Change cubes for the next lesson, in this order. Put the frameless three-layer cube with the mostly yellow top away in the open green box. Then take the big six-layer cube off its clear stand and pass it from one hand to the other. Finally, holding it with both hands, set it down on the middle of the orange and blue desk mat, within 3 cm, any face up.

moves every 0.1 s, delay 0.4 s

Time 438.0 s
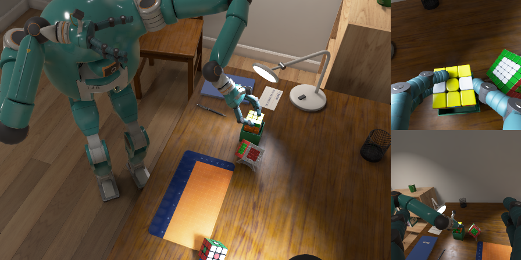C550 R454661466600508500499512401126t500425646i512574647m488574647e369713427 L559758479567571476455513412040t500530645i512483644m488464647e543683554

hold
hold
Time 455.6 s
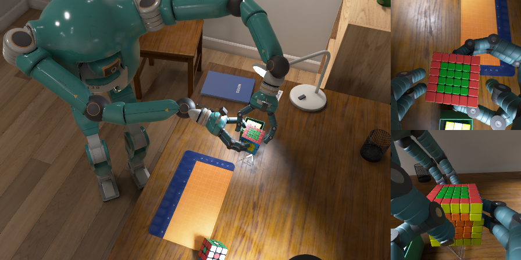C550 R548751449590528467466499406059t500460646i512537647m488537647e420737470 L553747451474586456406488533084t500551645i512450647m488450647e542682544

hold
hold
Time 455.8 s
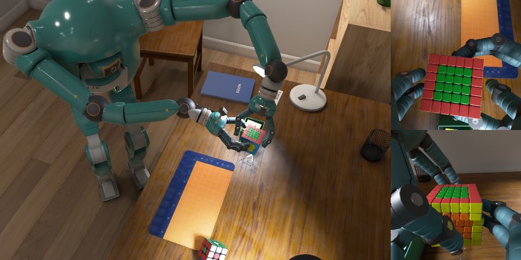C550 R548751449590528467466499406059t500460646i512537647m488537647e420737470 L553749450474586456406488533084t500551645i512450647m488450647e542682543

hold
L501500500501501505500t500495500i500504500m500504500
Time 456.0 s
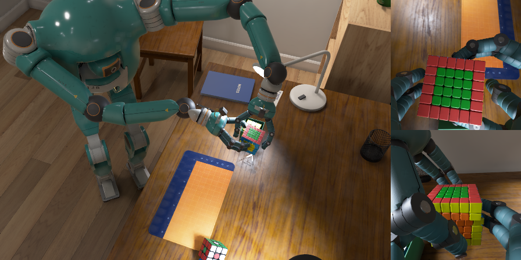C550 R548750449590528467466499406059t500460646i512537647m488537647e420737470 L552750450474586456406488533084t500551645i512450647m488450647e542683543

L502501499502501509500
L502502498502501510500i500504500m500504500
L501501499502502509500i500501500m500501500
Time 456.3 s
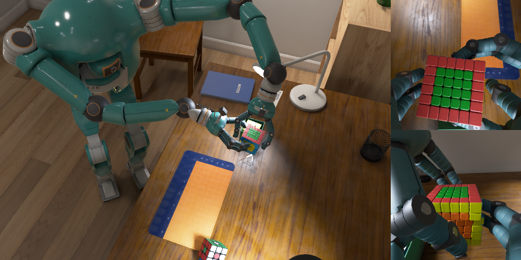C550 R548750449590528467466499406059t500460646i512537647m488537647e420737470 L552750450474586456406488533084t500551645i512450647m488450647e542683542

L501500500502501506500t500495500i500503500m500503500
Lt500502500i500501500m500501500
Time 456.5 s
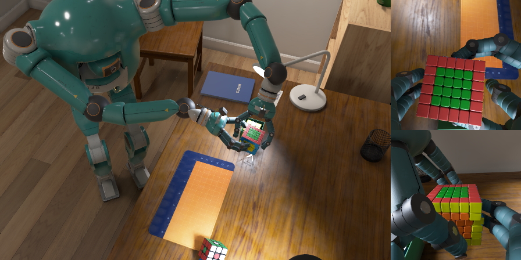C550 R548750449590528467466499406059t500460646i512537647m488537647e420737470 L552750450471585457407485533083t500550645i512450647m488451647e542684542

L500500500500500500500t500498500i500504500m500504500
Lt500502500i500500499m500500499
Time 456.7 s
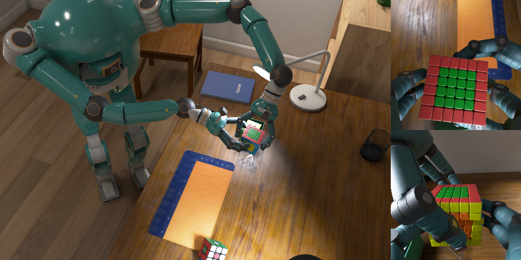C550 R548751449590528467466499406059t500460646i512537647m488537647e420737470 L553751449464584458408478533076t500547645i512453647m488454647e542686539

Lt500496500i500503500m500504500
Lt500488500i500511500m500511500
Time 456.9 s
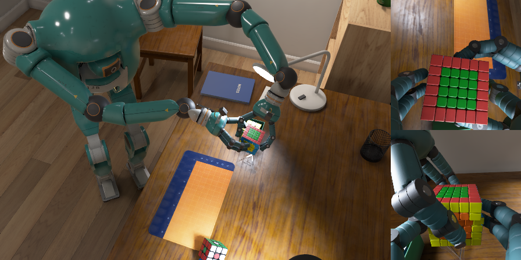C550 R548751449590528467466499406059t500460646i512537647m488537647e420737470 L553751449460582460410473534074t500546645i512454647m488454647e541687536

Li500512500m500512500
Lt500488500i500512500m500512500
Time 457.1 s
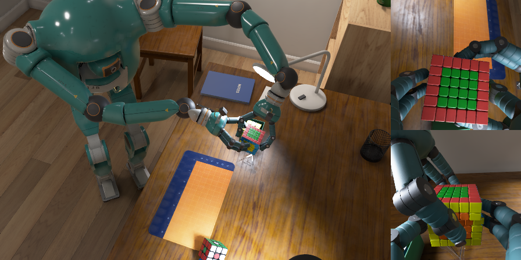C550 R548750449590528467466499406059t500460646i512537647m488537647e420737470 L553751449460582460410473534072t500545645i512456647m488456647e541687536

Lt500498500i500501500m500501500
L499500500t500494499i500503499m500504499
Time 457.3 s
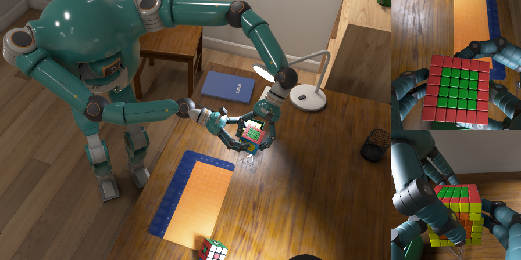C550 R548750449590528467466499406059t500460646i512537647m488537647e420737470 L553751449460582460410473534066t500542646i512458647m488459647e541687536

Lt500489498i500506499m500507499
Lt500490498i500508499
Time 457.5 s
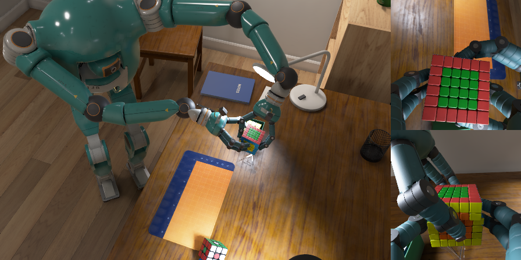C550 R548751449590528467466499406059t500460646i512537647m488537647e420737470 L553751449460582460410473534062t500540646i512461647m488461647e541687536

Lt500489498i500509499m500510499
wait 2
R496501497 L496501497
R491502493e490505489 L490502493500500499500
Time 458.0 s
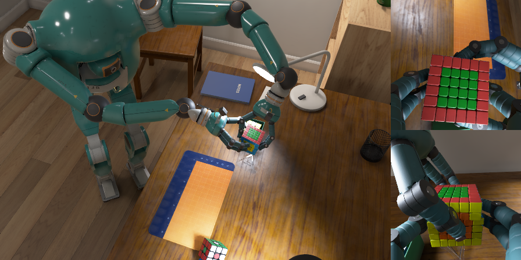C550 R548750449590528467466499406059t500460646i512537647m488537647e420737470 L553751449460582460410473534060t500538645i512460647m488461647e541687536

R482504486500500499500e482511483 L482504486
R476505481500500498500e475516480 L475505482499500498500
R472507478500500497500e471518479 L471506479499500498500
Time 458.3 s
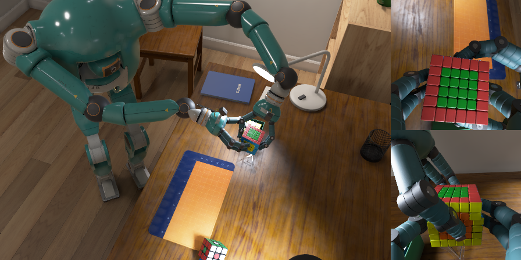C550 R547751449590528467466499406059t500460646i512537647m488537647e420737469 L552751449460582460410473534060t500538645i512460647m488461647e541687536

R470507477499500497500e469517480 L469506478499500498500
R469507476 L469506476499500498500
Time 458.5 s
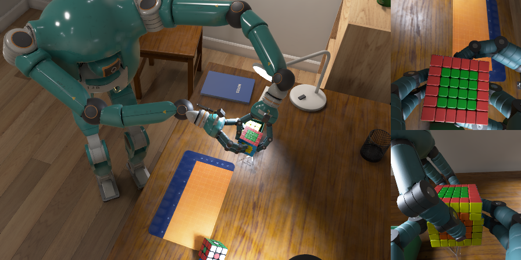C550 R544751446590527467466499406059t500460646i512537647m488537647e416739466 L549752446460583460410473534060t500538645i512460647m488461647e541687535

R469507476499500498500 L468506476499500497500
R469508476500500497500 L469506477
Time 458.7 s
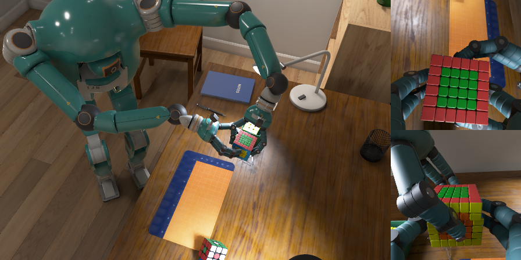C550 R538753441591525467466500406059t500460646i512537647m488537647e410743461 L543753442462583459409475534060t500538645i512460647m488461647e540687533

R470507476500499497500 L469505478499500498500
R471508476499500498500e469506485 L470507478499500498500e490496478
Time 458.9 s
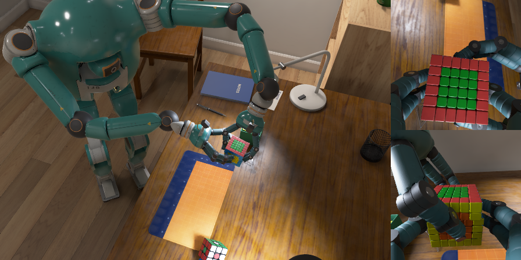C550 R531754436591524467466499406059t500460646i512537647m488537647e403747457 L536754436463583458409477534060t500538645i512460647m488461647e539686529

R471510477499500498500 L471508478499500498500e488496476
R474513480500500498500 L473511481500500498500e489501479
